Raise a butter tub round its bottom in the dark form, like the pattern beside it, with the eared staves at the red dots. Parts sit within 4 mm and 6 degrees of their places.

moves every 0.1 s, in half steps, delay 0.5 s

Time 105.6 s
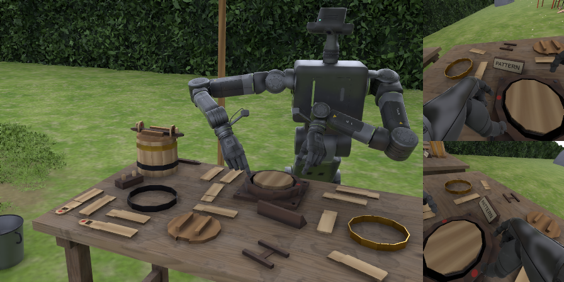C518 R532637589543590507510502401042t515507624i515586625m506544574r490540566l478539560e488582684 L583636594459591498489498599042t515492624i515414625m506457574r490460566l478461560e671614593

hold
L503498500
hold
hold
Lt500501500i500499500
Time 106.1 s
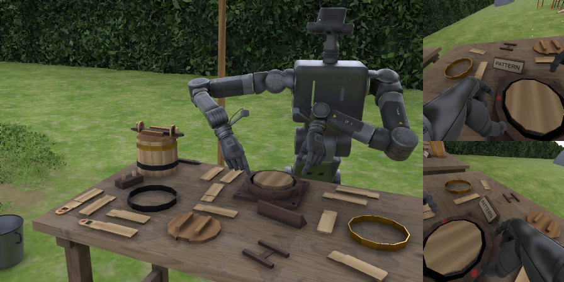C518 R532637589543590507510502401042t515508624i515586625m506544574r490540566l478539560e488582684 L583636594459591498489498599042t515492624i515414625m506457574r490460566l478461560e671614593

Lt500505501i502494501m499499512
Lt500512501i505487501m499486535
Lt500516499i506486500m499463546
Lt500514498i506487498m501443536
Li504493498m501454516
Lm501472502
hold
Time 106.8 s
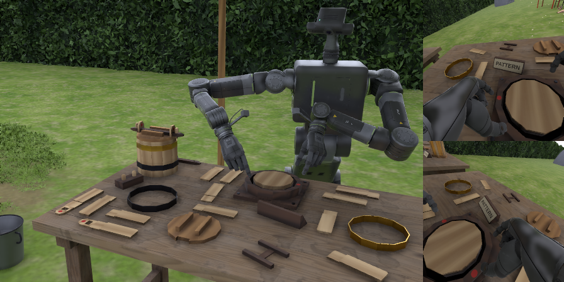C518 R532637589543590507510502401042t515508624i515586625m506544574r490540566l478539560e488582684 L583636594459591498489498599052t515499625i517407626m505455590r490460566l478461560e671614593

hold
hold
hold
Rt500499500i500501501m500500501
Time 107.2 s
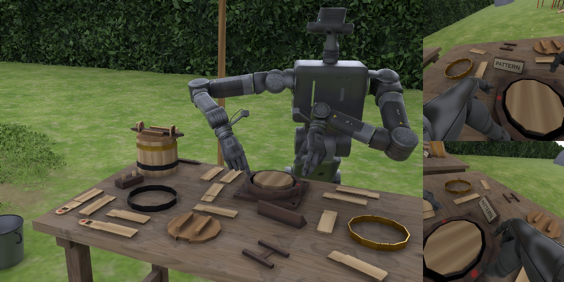C518 R532637589543590507510502401042t515508624i515586625m506544574r490540566l478539560e488582684 L583636594459591498489498599096t515512623i523396625m506398626r490460566l478461560e671614593

Rt500495500i502506501m499501511
Rt500488501i505513501m499509532
Rt500483499i506513499m499537546
Rt500486498i506512498m501559537
Rt500492498m501545517
Rm501527502
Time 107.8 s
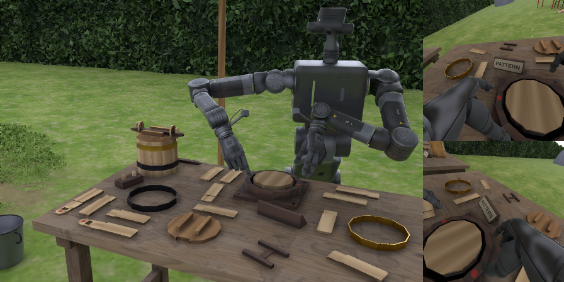C518 R532637589543590507510502401043t515508624i515587626m506544575r490540566l478539560e488582684 L583636594459591498489498599096t515512623i524396625m506394625r490460566l478461560e671614593

Rm500511499
hold
R503490500499498502500m500503500 L514498496503510500500
R506474499498494506500 L534494486506524499500e561482484
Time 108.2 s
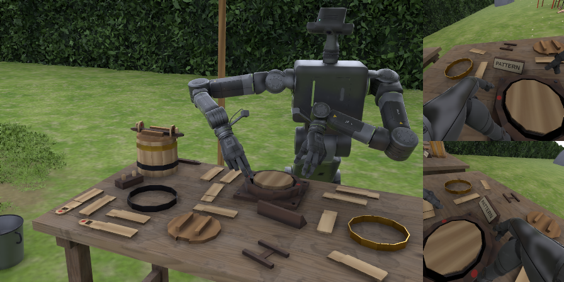C518 R532637589543590507510502401090t515490624i522602626m506589626r490540566l478539560e488582684 L583636594459591498489498599096t515512623i524396625m506394625r490460566l478461560e671614593

R508460496495490509500 L557490476506536499500e599472481
R511456496494488511500 L573492468507540498500e619470491
R509458495494488511500 L584496464505540497500t500490501i500505500m500506500e630468503
R507460495495488509500 L594502462505538497500t500485501i500511500m500511500e636462515
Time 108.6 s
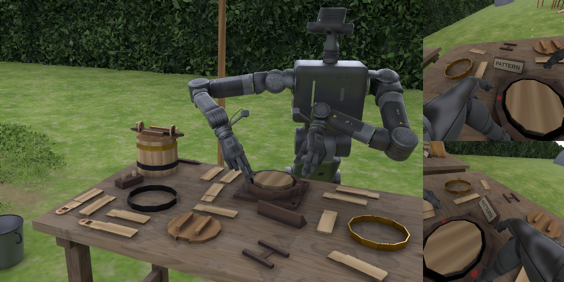C518 R532637589543590507510502401096t515488623i523606624m506606625r490540566l478539560e488582684 L583636594459591498490498599096t515512623i524396625m506394625r490460566l478461560e671614593

R504464495497488510500 L603506459504536495500t500485501i500510500m500512500e637458526
R502468494497488513500 L605506458502534494500t500488500i500506499m500512500e624456536
R502474497499492512500 L606506459502532494500t500494500i500507499m500512500e613454543
R501486498499496507500 L606508462499530494500t500493500i500510500m500511500
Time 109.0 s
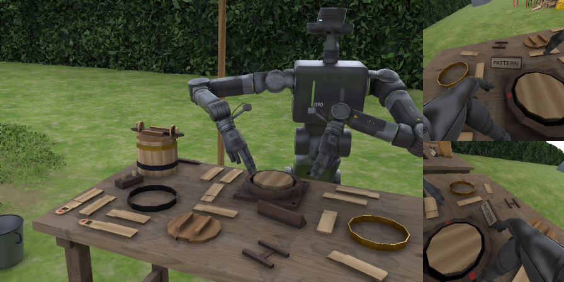C518 R533629588536593506518500402096t515488623i523606624m506607625r490540566l478539560e488581683 L597635589462592514518493598096t515510624i523398625m506395625r490460566l478461560e696607591

R503494500500498503500 L608508463498528493500i500499500m501500500
R503498500500498500500 L608508466498526493500t500490500i501500500m500501500r500500498l501499498
L607508467498524493500t500498500i500504500m500503500r499500500l501500500
L610508467495522493500t500499500i500503500m500504500
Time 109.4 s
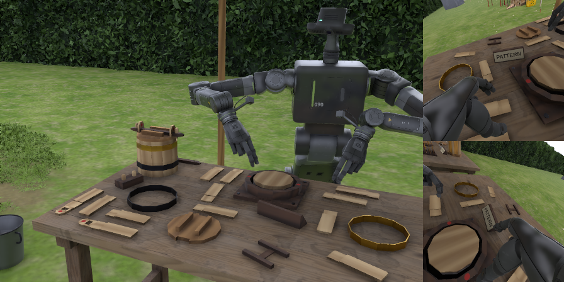C518 R533622587528596507526499403096t515488623i523606624m506607625r490540566l478539560e488585680 L619637581471593524542489590067t515493624i523410626m506411625r490460566l478461560e722598599

L609506468495522493500t500503500m500502500r500500501l500500501
L612506471493522492500t500501500i500499500
L609504474492522494500t500501500i500503500m500501500
L611504475489522494500
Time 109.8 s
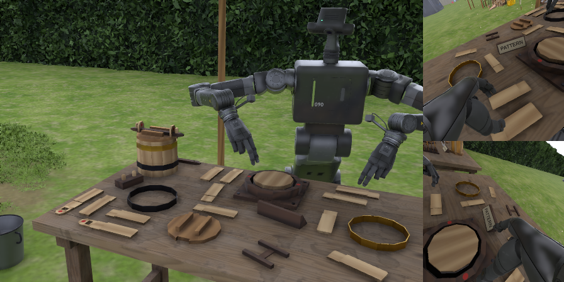C518 R533622587527596507527499404096t515488623i523606624m506607625r490540566l478539560e488585680 L639639575479594527555488582057t515486624i524413626m506415625r490460565l479461559e735592607

L611502475488522496500
L611502478487522495500
L610500480484522495500
L609500481481522498500
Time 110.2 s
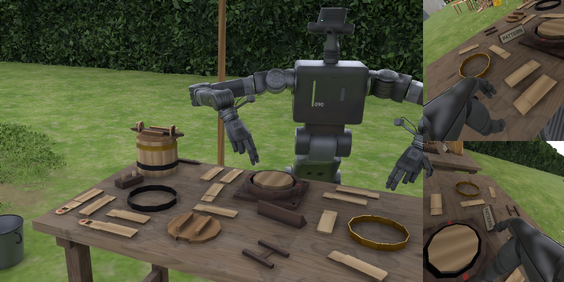C518 R533622587527596507527499404096t515488623i523606624m506607625r490540566l478539560e488585680 L662640568487596526567489574055t515487624i524415626m506418625r490460566l479461560e746587618

L603500482480522500500
L591498485477522500500
L564498489482518501500
L529500495
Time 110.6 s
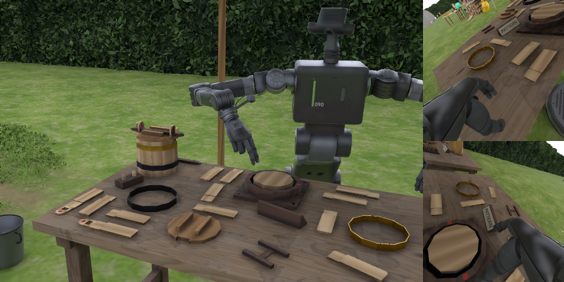C518 R533622587527596507527499404096t515488623i523606624m506607625r490540566l478539560e488585680 L688641563495598518578493562054t515487624i524418626m506419625r490460566l479461560e754581631

L506500499497502500500
hold
hold
hold
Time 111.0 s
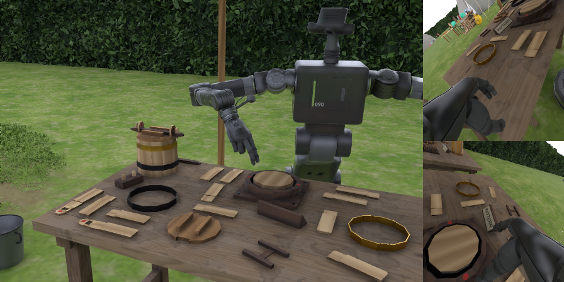C518 R534622587527596507527499404096t515488623i523606624m506607625r490540566l478539560e488585680 L705641560496600505586501552054t515487624i524418626m506419625r490460566l479461560e757579637

hold
R497498500 L498500499
L496500499
hold
hold
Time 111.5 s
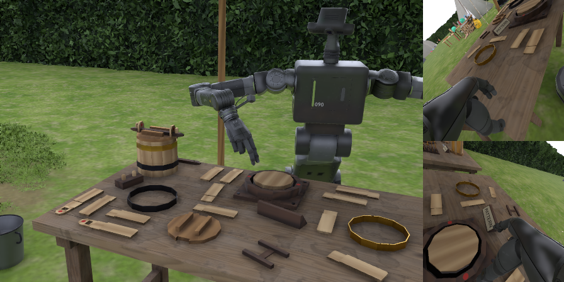C518 R534622587527596507527499404096t515488623i523606624m506607625r490540566l478539560e488585680 L707641560496600503587502550054t515487624i524418626m506419625r490460566l479461560e757578638

R500500500
hold
hold
B500499494
B500497484
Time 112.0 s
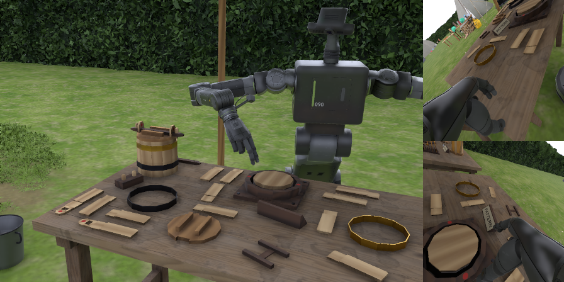C518 R533622587527596507527499404096t515488623i523606624m506607625r490540566l478539560e488585680 L707641559496600503587502550054t515487624i524418626m506419625r490460566l479461560e757578638

B499496472
B499494462
B499492452
B499490444
B498489436
B498489430
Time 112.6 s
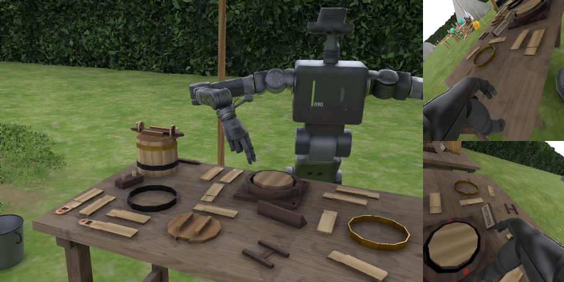C518 R530622590527596506524500403096t515488623i523606624m506607625r490540566l478539560e488585683 L703641557495600503588503547054t515487624i524418626m506419625r490460566l479461560e756578636

B498488426
B498487423
B497487422
B497487421
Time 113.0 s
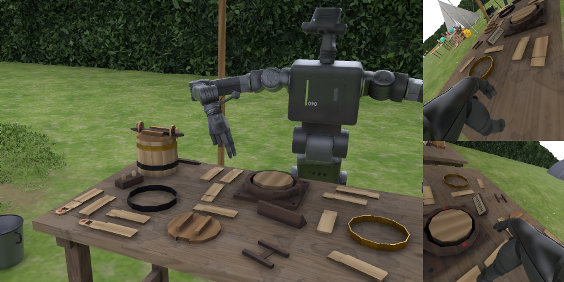C518 R512622610528596501506500400096t515488623i523606624m506607625r490540566l478539560e487585710 L676641546496600504595503530054t515487624i524418626m506419625r490460566l479461560e741578613

B498488425
B498489428
B498490434
B499490441
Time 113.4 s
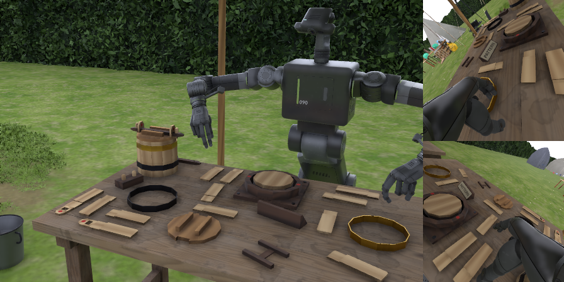C518 R496622635527596496486499401096t515488623i523606624m506607625r490540566l478539560e491585734 L644641541497600504599502511054t515487624i524418626m506419625r490460566l479461560e725578595

B499491449
B499493460
B499495470
B500497480
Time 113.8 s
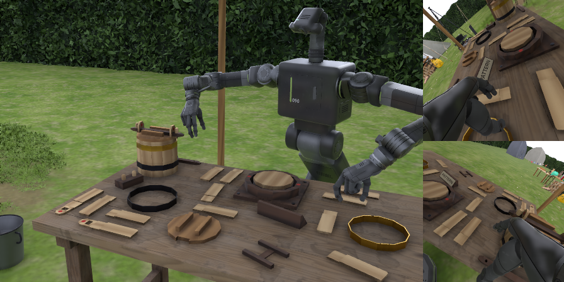C518 R484622671526596489462499407096t515488623i523606624m506607625r490540566l478539560e506585772 L604641542498600505599502486054t515487624i524418626m506419625r490460566l479461560e693578573

hold
hold
hold
hold
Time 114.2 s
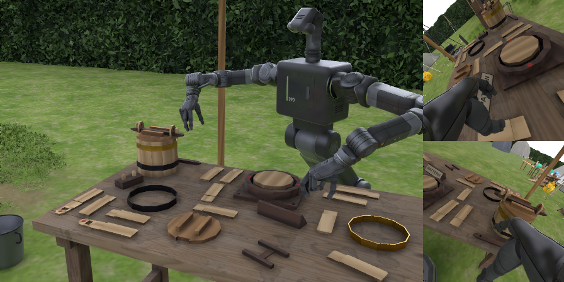C518 R482622689524596486451499413096t515488623i523606624m506607625r490540566l478539560e514585785 L585641547499600505597502474054t515487624i524418626m506419625r490460566l479461560e678578567

hold
L523498474496506499500
L543500445493514499500
L550502427493518499500
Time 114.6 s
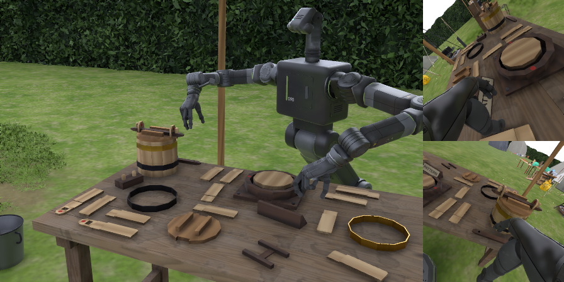C518 R482622692524596486449499414096t515488623i523606624m506607625r490540566l478539560e517585789 L582641547499600505596502472054t515487624i524418626m506419625r490460566l479461560e674578566

L539502431494518498500
L522500456497512498500
hold
hold
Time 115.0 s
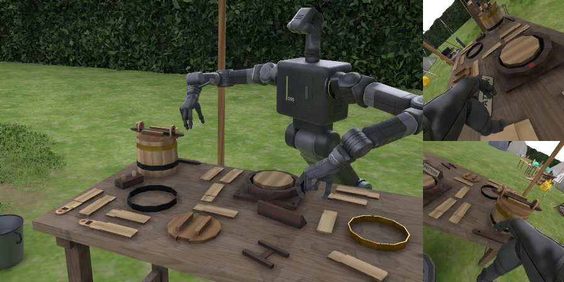C518 R482622692524596486449499414096t515488623i523606624m506607625r490540566l478539560e517585789 L585641544499600503595501469054t515487624i524418626m506419625r490460566l479461560e674578566

L499498502
hold
L502520501
L502556504499500502500
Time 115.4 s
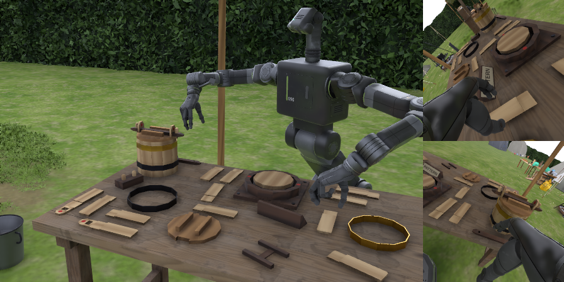C518 R482622692524596486449499414096t515488623i523606624m506607625r490540566l478539560e517585789 L592642532500600500591500459054t515487624i524418626m506419625r490460566l479461560e672579565

L502574504
L502562501
L500538500t500495500i500505500m500506500
L500524500t500489500i500511500m500511500
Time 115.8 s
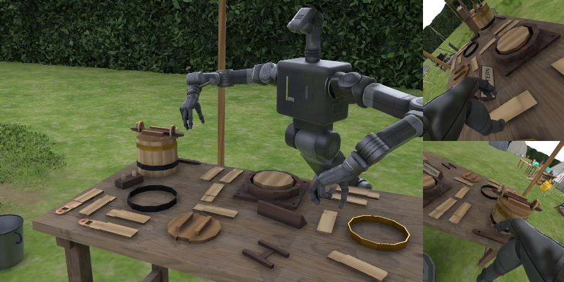C518 R482622692524596486449499414096t515488623i523606624m506607625r490540566l478539560e517585789 L592642533500600500591500459054t515487624i524418626m506419625r490460566l479461560e672579565

L500514500t500489500i500512500m500512500
Lt500490500i500506500m500505500
Lt500498499i500502499m500501499
L502504501t500493499i500503499m500502499r500500498l500500498
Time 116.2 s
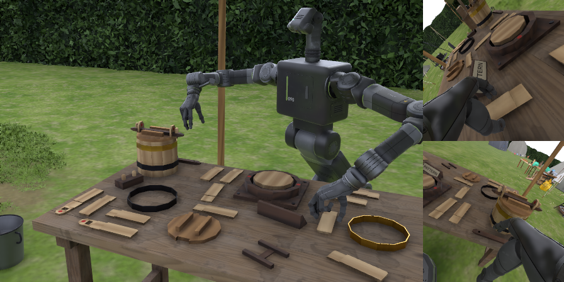C518 R482622692524596486449499414096t515488623i523606624m506607625r490540566l478539560e517585789 L592655533500600500591500459052t515487624i524420626m506420625r490460566l479461560e670583565

Lt501489498i499505499m500505498r500500497
Lr500500497l501500497
L502492501t501488498i499507499m500506498r500500497
L502472501r500500497l501499497
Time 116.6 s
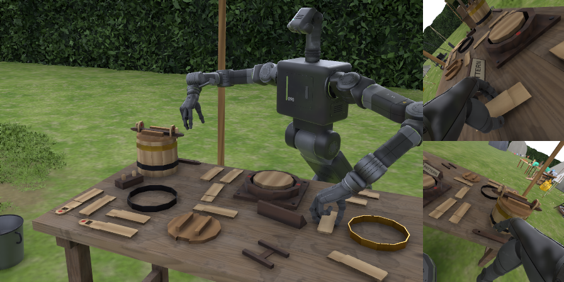C518 R482622692524596485449499414096t515488623i523606624m506607625r490540566l478539560e517585789 L592657533500600500591500459039t515481625i524427626m506427626r490460566l479461560e670583565

L500456500
L500458500r500500497l500500498
L499472502l500500498
Lr500499497l500500498
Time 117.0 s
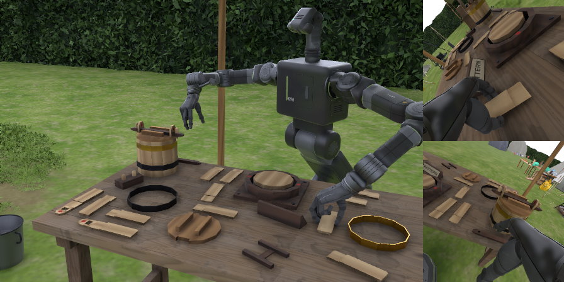C518 R482622692524596486449499414096t515488623i523606624m506607625r490540566l478539560e517585789 L592657533500600500591500459039t515481624i523427626m507427625r490460563l479461557e670583565

hold
Ll500499498
Lr499499499
R504498495497500500500 L499496502501498498500
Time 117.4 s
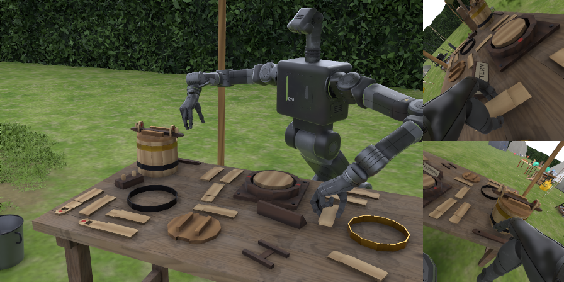C518 R482622692524596486449499414096t515488623i523606624m506607625r490540566l478539560e517585789 L593650533500600499591500459038t515481624i523428626m507427625r490460560l479460554e672581565

R524492463486496499500 L493482505508492496500
R544484428477494497500t500502501i500497501m500497500 L484466510515484491500r500499499l500499499
R556480409472492496500t500508501i500492501m500491500 L478458516520480488500
R557478405474492497500t500512501i500489501m500488500 L472460519520480488500
R558478403477492497500t500513501i500489500m500488500 L470462522520478488500
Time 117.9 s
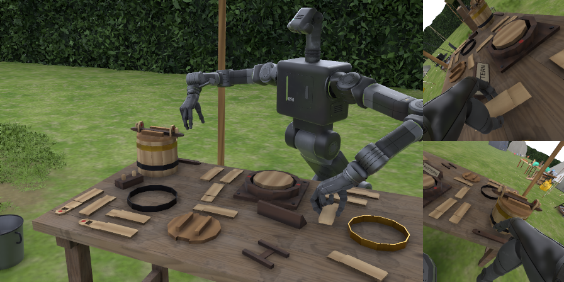C518 R482622692523596485449499414096t515488623i523606624m506607625r490540566l478539560e517585789 L593649533500600500592500460038t515481624i523428626m507427625r490459557l478459551e672581565

R557478405480492497500i500490500m500488500 L469464527519478489500
R558478403480492497500i500489500m500488500 L467466530520478488500
R557478405480492497500t500503498i500489500m500488500 L465466531520480488500e475498490
R555480404480492497500t500508499i500490500m500488500 L462468532520480488500e476496491
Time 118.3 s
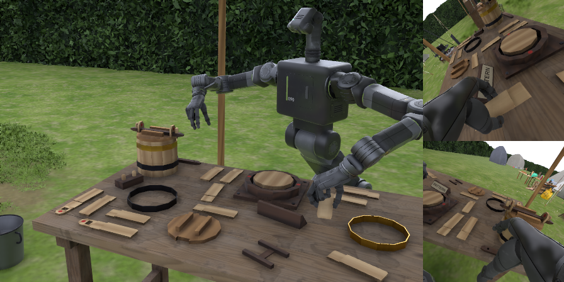C518 R493618674527592470454485413089t515494624i523597626m506598625r490540566l478539560e515597782 L589642537506599513596497472038t515481624i523428626m507427625r490458556l478458551e669581564

R553480404482492496500t500510500i500489500m500488500 L462468532519478489500
R551480403482490496500t500511500i500488500m500488500 L458472533519478489500
R551478403481490498500t500511500i500488500 L460470532517478488500
R551480403481490498500t500511500i500494500m500494500 L460472532518480486500
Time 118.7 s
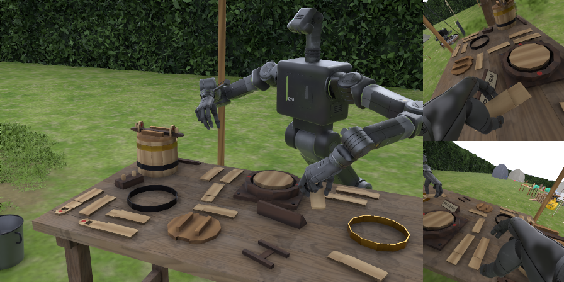C518 R504614656530587460458475413066t515504625i523585626m506585625r490540566l478539560e511607771 L583636542511596526599493484038t515481624i523428626m507427625r490458556l478458551e667581563

R549482401481488498500t500511500i500496500m500496500 L460472532518478486500
R549484401480488497500t500500499i500497499m500498499 L461474530518478486500
R548482403480488497500t500504499i500496499m500496499r500500499l501500498 L462474529518478486500
R547484402478486498500t500504500i501500500m501500500r500499500l501500500 L465476526520480488500
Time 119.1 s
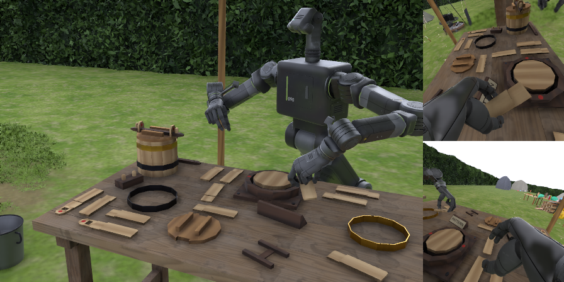C518 R515610635536580452463465414040t515515624i523570626m506570626r490540566l478539560e508617751 L575630549514590541599486498038t515481624i523428626m507427625r490458556l478458551e662581561

R548484400478484498500t500504500i500499500m500499500r500500499 L466476527518480486500
R546486399476484499500t500507499i500498499m500498499r500500498l500500499 L469478524518478486500
R545488403473482499500t500499500i500501500m500501500r500500501l499500500 L471480521518478486500
R540494417473482499500t500500501r500500501l500500501 L476482517518480486500
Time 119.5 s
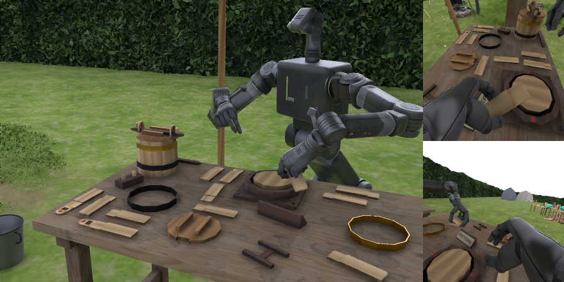C518 R526606614542572445470454416026t515524624i523564625m506565625r490540566l478539560e509624730 L567624555515583554596476511038t515481624i523428626m507427625r490458556l478458551e655582560

R532496433477484500500l500500501 L480482515515482487500
R516496464486490499500 L489488511509488492500
hold
hold
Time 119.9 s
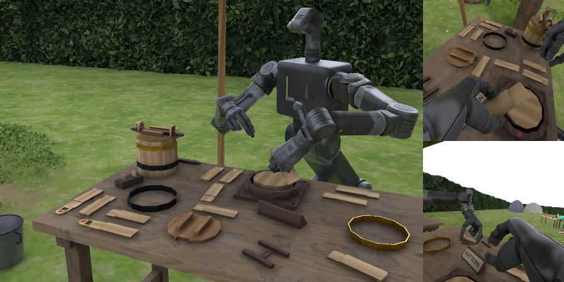C518 R537603592550563440479442421017t515530624i523562625m506563624r490540565l479539559e514625711 L560620560513573567591464521038t515481624i523428626m507427625r490458556l478458551e649582559

hold
R500498503
hold
hold
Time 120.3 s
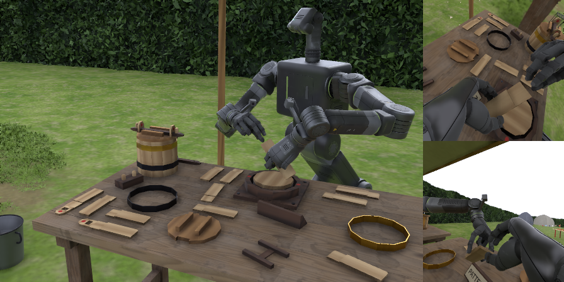C518 R543602580556555438486432428021t515529625i524564625m506565625r490540566l478539560e519625699 L556617562510565575585455527038t515481624i523428626m507427625r490458556l478458551e646582558

R502498504 L502496504
hold
R501498506
hold
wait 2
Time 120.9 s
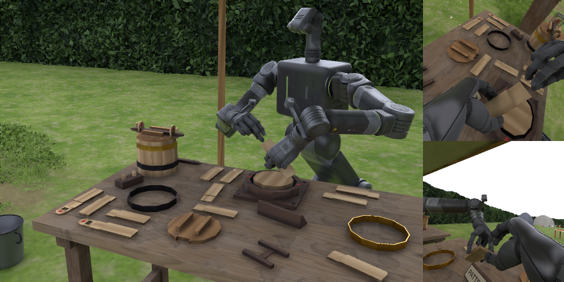C518 R543602580556554438486432428021t515529625i524564625m506565625r490540566l478539560e519625698 L556617562510565575585456527038t515481624i523428626m507427625r490458556l478458551e646582558

R511512489497500500500
R523526474493498499500t500504499i500498500m500498500
R525526474t500507499i500495500m500496500
R519516479t500506500m500496500
R510508490i500495500m500496500
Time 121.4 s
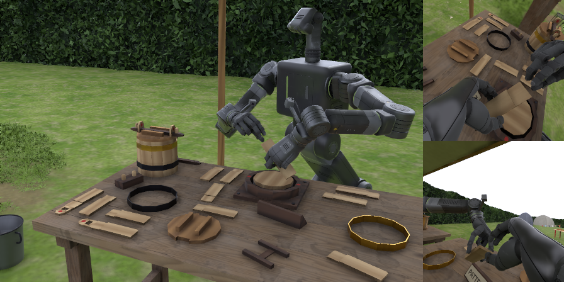C518 R543602581556554438486432428021t515529625i524564625m506565625r490540566l478539560e519625699 L556617562510565575586456527038t515481624i523428626m507427625r490458556l478458551e646582558

R507504498t500503500i500495500m500496500
Rt500504500i500495500m500495500
Rt500505500i500495500m500495500
Rt500499500i500499500m500495500
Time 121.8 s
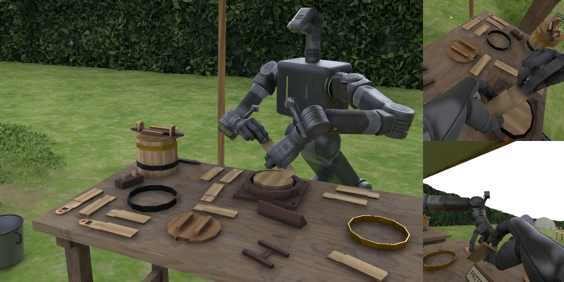C518 R546607576557552437486430430016t515532624i524563625m506563625r490540566l478539560e523627696 L556617562510565575586456527038t515481624i523428626m507427625r490458556l478458551e646582558

Rt500504498i499498499m500499499 Lt503488498i500506499m499505499r500499500
Rt501509497i499496498m500498498r500500498l501500498
Rt501514496i499495498m499497498r500500497 Lt502491498i500504499m499504499
R500496503i499494498r500500497l501500497 Lt500497500i500502500m500501500
